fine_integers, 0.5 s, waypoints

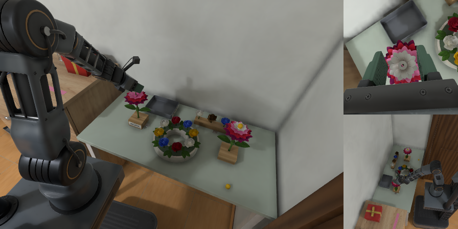R 514 -23 242, 62 -35 -71, -50 -86 -1, 52. Camera -111 -340 720, 71 16 -69, 26 -96 5
51360,-2336,24195,26405,-7189,10999,5226

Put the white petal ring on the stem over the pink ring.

51435,-2379,23042,26409,-7180,10991,4973
